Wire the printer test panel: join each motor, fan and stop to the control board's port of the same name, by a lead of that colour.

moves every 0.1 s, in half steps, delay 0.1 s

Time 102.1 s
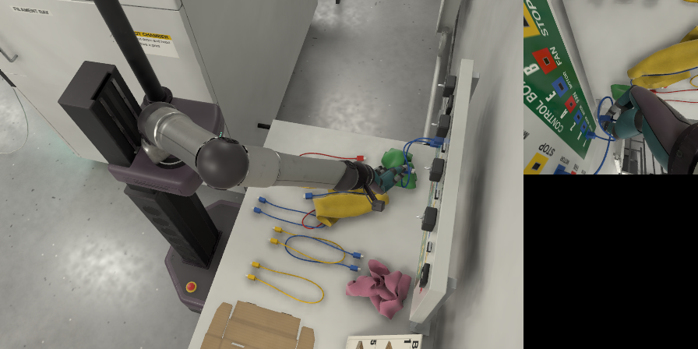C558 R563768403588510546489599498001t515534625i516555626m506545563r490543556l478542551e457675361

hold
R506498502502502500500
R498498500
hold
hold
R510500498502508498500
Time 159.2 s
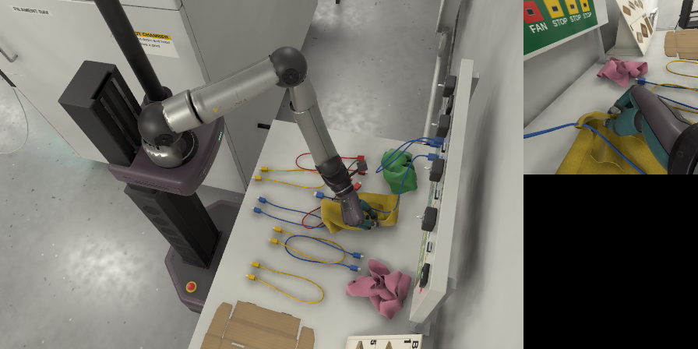C558 R543812385569571487481500402000t514538625i516553626m507545563r490543556l478542551e487696440

R495498486
R495498486500504500500
R495498486
R495500488
R493500488500502500500
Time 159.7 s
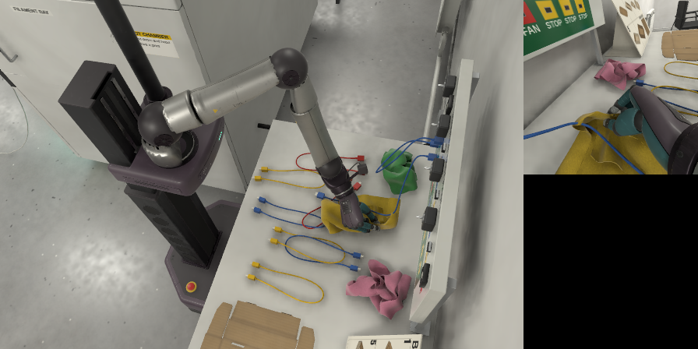C558 R542812382569571485479500402000t514538625i516553626m507545563r490543556l478542551e487696439

R493500486500504500500
R495498486
R495498486500504500500
R495498488
R495498488500504500500
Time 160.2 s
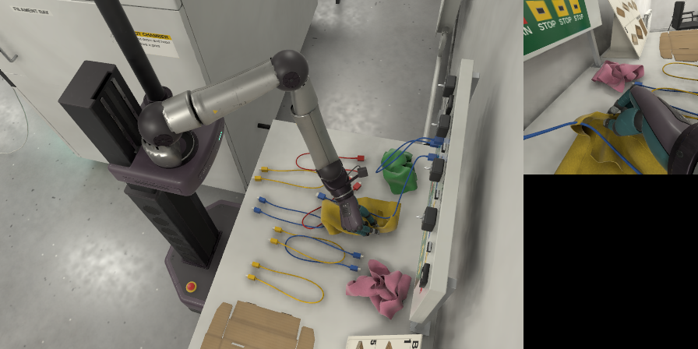C558 R541812380568571484477500403000t514538625i516553626m507545563r490543556l478542551e487696437

R495500488
R495500486
R495500488500502500500
hold
R496498496
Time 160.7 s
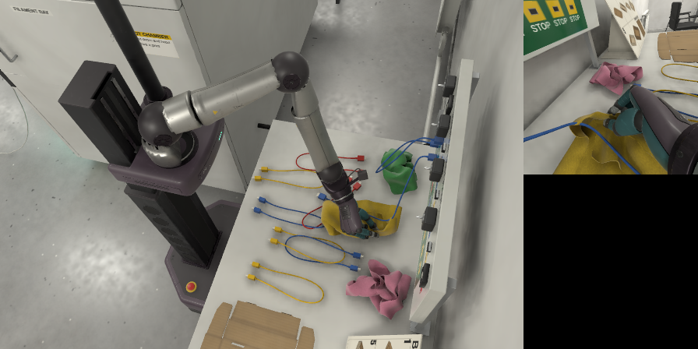C558 R541812377568571482475500403000t514538625i516553626m507545563r490543556l478542551e488696436

hold
hold
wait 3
R498500498500502498500
R496500494500504498500
R494500490500506500500
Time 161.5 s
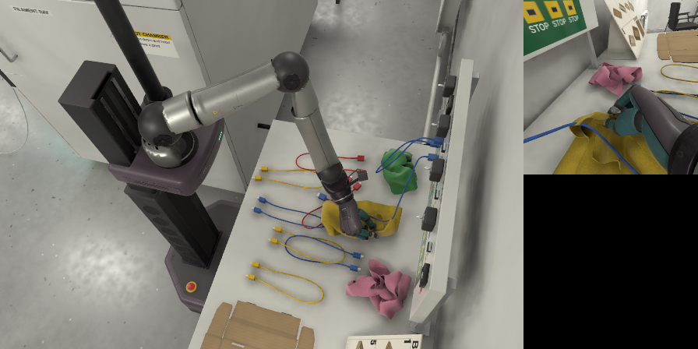C558 R541812377568571482475500403000t514538625i516553626m507545563r490543556l478542551e488696436

R495498488500508500500
R495498488500508500500
R495498488500510500500
R495498488500510500500
R495498486500510500500
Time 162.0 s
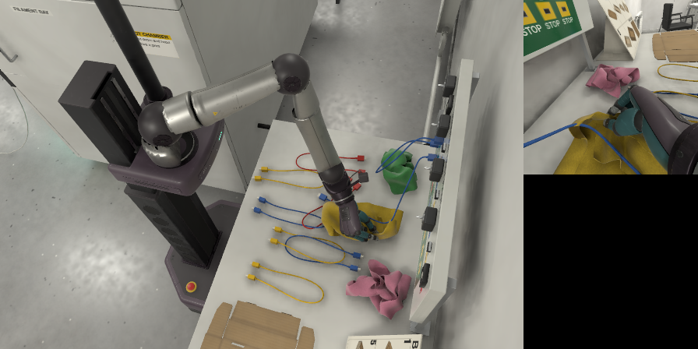C558 R540812375567571478469500405000t514538625i516553626m507545563r490543556l478542551e488696434

R495498486500508500500
R495500486502508500500
R495500488502508500500
hold
hold
